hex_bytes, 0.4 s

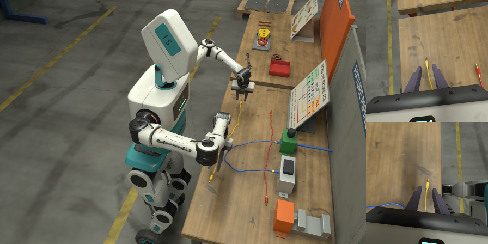R 138 1209 1007, -14 93 -35, -92 0 39, 36. L 351 1209 1560, 10 92 38, 97 0 -26, 36. Base. Camera 1270, -1 67 74, 100 1 0

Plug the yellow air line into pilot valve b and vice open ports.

7FE8099C3800800800B7F7F28039B6800800800B7F800800800
